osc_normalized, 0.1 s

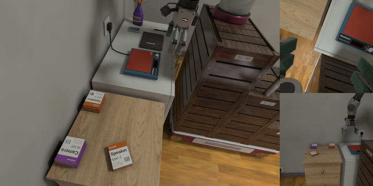R 561 291 847, 8 0 -100, 9 -100 1, 112. Camera 632 885 1174, 3 -68 -73, -98 -16 10

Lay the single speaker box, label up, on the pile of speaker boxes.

[0.026, 0.144, -0.012, 0.000, -0.036, 0.033, -1.00]
